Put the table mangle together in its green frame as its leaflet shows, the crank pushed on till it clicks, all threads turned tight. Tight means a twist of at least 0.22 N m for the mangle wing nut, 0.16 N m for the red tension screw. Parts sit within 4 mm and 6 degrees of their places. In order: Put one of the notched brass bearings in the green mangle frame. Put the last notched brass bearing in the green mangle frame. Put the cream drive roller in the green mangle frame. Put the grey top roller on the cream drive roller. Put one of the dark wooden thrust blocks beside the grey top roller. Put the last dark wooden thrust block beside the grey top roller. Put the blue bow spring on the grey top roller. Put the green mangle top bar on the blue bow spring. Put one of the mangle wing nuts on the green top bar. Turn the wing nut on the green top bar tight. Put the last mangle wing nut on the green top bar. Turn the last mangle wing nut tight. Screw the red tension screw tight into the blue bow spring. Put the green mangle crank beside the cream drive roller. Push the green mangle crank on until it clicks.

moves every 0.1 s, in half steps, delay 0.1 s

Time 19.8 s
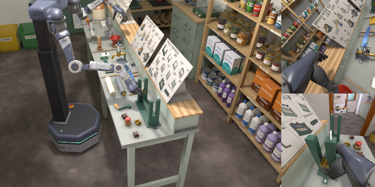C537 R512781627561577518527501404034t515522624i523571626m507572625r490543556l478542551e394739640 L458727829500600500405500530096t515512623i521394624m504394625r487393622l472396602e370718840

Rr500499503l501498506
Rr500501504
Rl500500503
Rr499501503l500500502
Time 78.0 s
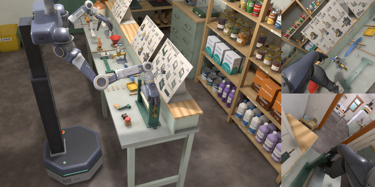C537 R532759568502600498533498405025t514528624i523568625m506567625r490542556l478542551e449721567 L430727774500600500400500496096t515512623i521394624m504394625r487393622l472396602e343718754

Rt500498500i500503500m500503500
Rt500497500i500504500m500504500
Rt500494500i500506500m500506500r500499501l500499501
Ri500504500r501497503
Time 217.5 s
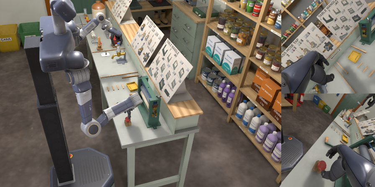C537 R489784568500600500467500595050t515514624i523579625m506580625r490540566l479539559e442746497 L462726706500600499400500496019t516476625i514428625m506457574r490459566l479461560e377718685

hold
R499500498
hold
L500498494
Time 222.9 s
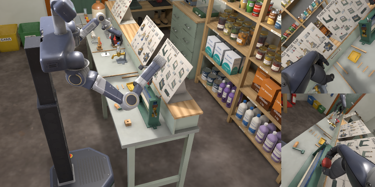C537 R522737597500600500470500595031t515525624i523570625m506571625r490543556l478541551e493713515 L462726705500600499400500496019t516476625i514428625m506457574r490459566l479461560e377718685

hold
hold
hold
R497502497
R497506497
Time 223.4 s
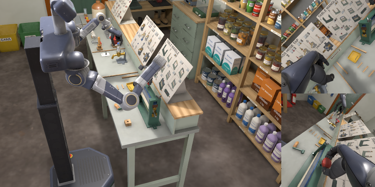C537 R523737597500600500470500595031t515525624i523570625m506571625r490543556l478541551e493714515 L462726705500600499400500496019t516476625i514428625m506457574r490459566l479461560e377718685

R497510497
R499510498
R499508498
R497508497
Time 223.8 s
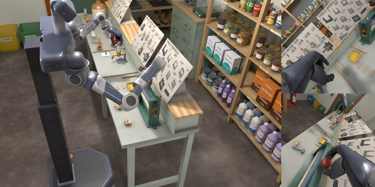C537 R523739597500600500470500595031t515525624i523570625m506571625r490543556l478541551e492715514 L462726705500600499400500496019t516476625i514428625m506457574r490459566l479461560e377718685

R497508497
R499508496
R499508498
R499508498
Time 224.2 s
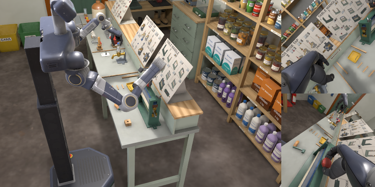C537 R522741597500600500470500595031t515525624i523570625m506571625r490543556l478541551e492716514 L462726705500600499400500496019t516476625i514428625m506457574r490459566l479461560e377718685

hold
hold
R497502497500540500500
R497502497500578500500e470532464
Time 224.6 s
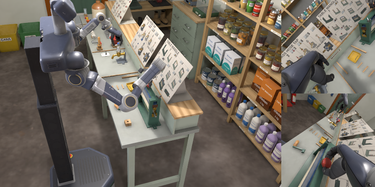C537 R523742597500600500473500596031t515524624i523570625m506570625r490543556l478541551e492716514 L462726705500600499400500496019t516476625i514428625m506457574r490459566l479461560e377718685

R499502496500590500500
R499502496500592500500
R499504496502594499500
R499504498502594499500
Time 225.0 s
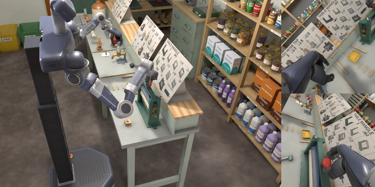C537 R522742597500600500540500592031t514525624i523570625m506571625r490543556l478541551e485723509 L462726705500600499400500496019t516476625i514428625m506457574r490459566l479461560e377718684

R499504496500592500500
R499504496498586501500t502512497i500495499m500495499e505506539
R492502494498554501500t500504499i500498499m500498499
R484500491t500499500i500501500m500501500
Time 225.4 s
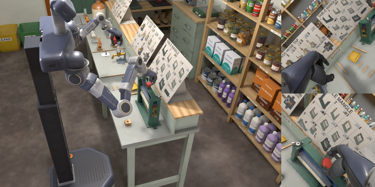C537 R522742597500600501587499550031t514525624i524570625m506571625r490543556l478541551e483727514 L462726705500600499400500496019t516476625i514428625m506457574r490459566l479461560e377718685

R482502490498504501500t500497500i499501500m500501500
R483502487498500501500
R490502476499494503500t500496500i499499499m500498499
R496502465499490503500t500492500i499502499m500501499r500499502l500499501
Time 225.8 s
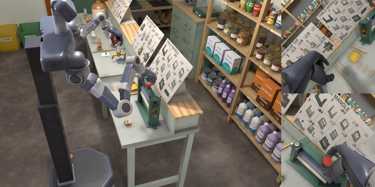C537 R521741596501600501588499547041t514523624i524578626m507579626r490543556l478541551e483728515 L463726705500600499400500496019t516476625i514428625m506457574r490459566l479461560e377718685

R496502457498488501500t500489500i499503499m499505498r500498504l500499503
R492502454500486500500t501491500m499506499r500496505l501498506
R482502460501486502500m500503500r500498506
R469500473499486503500i499492501r500500504
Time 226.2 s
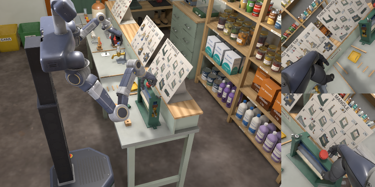C537 R520742588501600501584499555059t515512624i524590625m506583625r490540560l478540555e479730508 L462726705500600499400500496019t516476625i514428625m506457574r490459566l479461560e377718685

R461500490498484501500i500490501r500501503l500500502
R460500506500482500500i501489500r500500502l500500502
R464502519501482502500i503493500r500500502
R473502526499484503500r500500502l500500502e510492505
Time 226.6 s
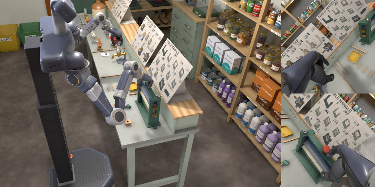C537 R514742585501600501578499563054t515511624i521577625m506583625r490540564l478539558e475732505 L462726704500600500400500496019t516476625i514428625m506457574r490459566l479461560e377718685

R480502526498484501500i503503500
R478504529501482502500i502504501m502504501
R483506538499480503500i501504500m502508501
R497508539499482503500i499503500m502511502
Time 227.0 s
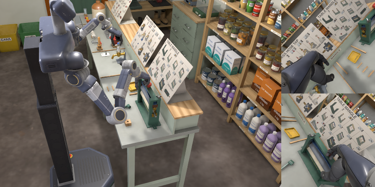C537 R510741590501600501572498570050t515511624i525580625m505573623r490540566l478539560e477731506 L462725704500600500400500496019t516476625i514428625m506457574r490459566l479461560e377718685

R518508532499484503500m503514503
R534508520499486503500m502515503
R541502503499486503500m501512501
R538498487500486500500m500505500
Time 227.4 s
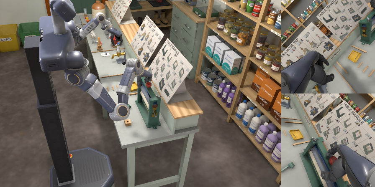C537 R514742597500600500563500578058t515511624i523582625m508587626r490540566l478539560e480729509 L462726706500600499400500496019t516476625i514428625m506457574r490459566l479461560e377718685

R529498479502486499500m499498499
R522498478502488499500m498494499
R523498475500488500500m499494499
R528498471500488500500m499494500
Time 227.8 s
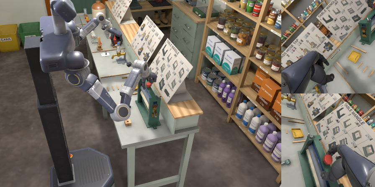C537 R521742593500600501555499584060t515511624i525586625m507587625r490540566l478539560e482727507 L462726705500600499400500496019t516476625i514428625m506457574r490459566l479461560e377718685

R521500463500488500500i499494500m499495500
R508500455500488500500i499492500m500498500e495496472
R489500457500486500500i499489500
R472500468498486501500i500486500m500501500
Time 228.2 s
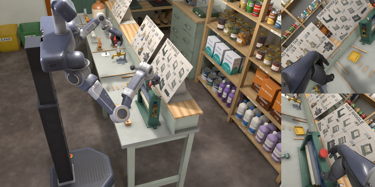C537 R525742586500600501547499588060t515511624i523590625m506581625r490540566l478539560e481726502 L463726705500600499400500496019t516476625i514428625m506457574r490459566l479461560e377718685

R461500486498484501500i501487500
R458500502500484500500i502493500
R465500510500484500500i502500500
R472502512499486503500i501503500
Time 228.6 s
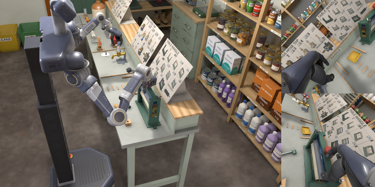C537 R519742583501600501538499592052t515511624i523575625m505581625r490540566l478539560e478728499 L462726705500600500400500496019t516476625i514428625m506457574r490459566l479461560e377718685

R470504517499484503500i500506501
R467508522499482503500i500506500m502505501
R473508533499482503500i500504500m502509502
R489508540496484501500m503513503
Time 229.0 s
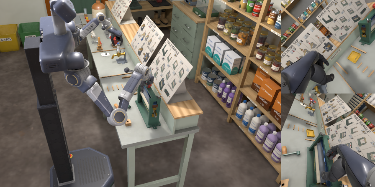C537 R514741586501600502528498596051t515511624i524581625m505573623r490540566l478539560e478728500 L462725704500600500400500496019t516476625i514428625m506457574r490459566l479461560e377718685

R511508538496484501500m503514503
R531506529499486503500m502515502
R540502511500488500500m500509500
R535498498500488500500m499502500
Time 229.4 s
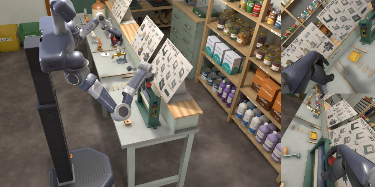C537 R517743594500600500517500598058t515511624i524582625m508588626r490540566l478539560e483725505 L462726706500600499400500496019t516476625i514428625m506457574r490459566l479461560e377718685

R529496492500486500500m498495500
R527498493500486500500m498493499
R534498488499488498500m499494499
R536500481499488498500i498496500m500496499
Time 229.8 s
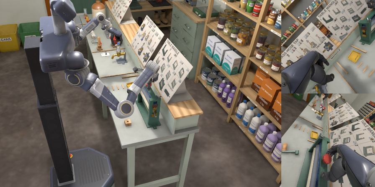C537 R524742593499600500507500600059t515511624i525587625m506584625r490540566l478539560e487721507 L462726705500600499400500496019t516476625i514428625m506457574r490459566l479461560e377718685

R527500467500488500500i498493500e507484489
R515500457500488500500i498491500
R496500457500488500500i500488500
R477500464500486500500i501486500
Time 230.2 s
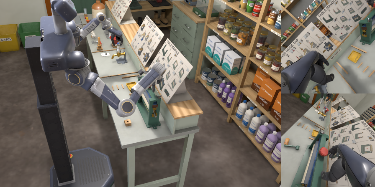C537 R530742587500600500498500600059t515511624i521588625m507582625r490540566l478539560e488718505 L463726705500600499400500496019t516476625i514428625m506457574r490459566l479461560e377718685

R465500478500484500500i503489500
R462500494500484500500
R467502497498484501500i502501501m500500501
R466504499499484503500i501505500m502503501
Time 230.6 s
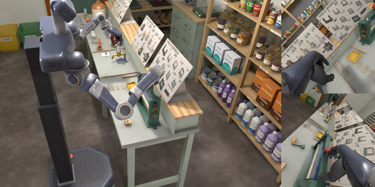C537 R525742583501600501489499599051t515511624i523575625m504579624r490540566l478539560e486720502 L462726705500600500400500496019t516476625i514428625m506457574r490459566l479461560e377718684

R461506505499484503500i500506500m502506501
R463508515496482501500i500505500m502509502
R472508529496482501500m502512502
R488508538496486501500m502513502
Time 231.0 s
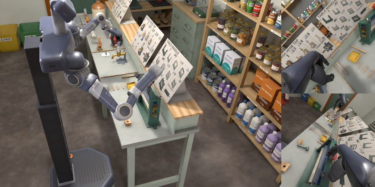C537 R519742584500600501478499597052t515511624i524581625m506575624r490540566l478539560e485721503 L462725704500600500400500496019t516476625i514428625m506457574r490459566l479461560e377718685

R508506542498486501500i500501500m501514502
R523502534498486501500m500510501
R531500521500488500500m499505501
R529500509500488500500m498497500
